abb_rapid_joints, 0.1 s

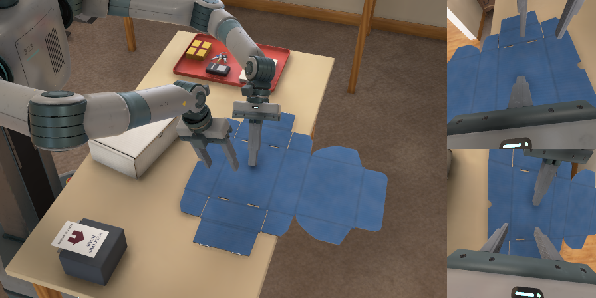R joints 112 26 -121 104 92 -52 -10, 654 -74 80, 26 17 -95, 97 -8 25, 70. L joints 73 29 -78 81 98 -57 -46, 718 17 20, 12 -64 -76, -99 -4 -12, 0. Torso joints 588. Base. Camera 967 -1016 1106, -22 68 -70, 95 30 -1
T_ROB_R: MoveAbsJ [111.7,25.7,-120.5,103.7,92.2,-52.0,-10.4], vmax, fine, tool0;
T_ROB_R: g_MoveTo 69.9;
T_ROB_L: MoveAbsJ [73.3,29.2,-77.9,81.1,97.5,-56.5,-46.4], vmax, fine, tool0;
T_ROB_L: g_MoveTo 0.0;
Set_torso [588.0];
Set_base [0.0,0.0,0.0];

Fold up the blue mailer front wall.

T_ROB_R: MoveAbsJ [113.1,18.0,-123.1,110.6,84.6,-56.0,2.7], vmax, fine, tool0;
T_ROB_L: MoveAbsJ [72.9,28.8,-78.3,80.6,97.3,-56.6,-46.5], vmax, fine, tool0;
T_ROB_L: g_MoveTo 0.2;
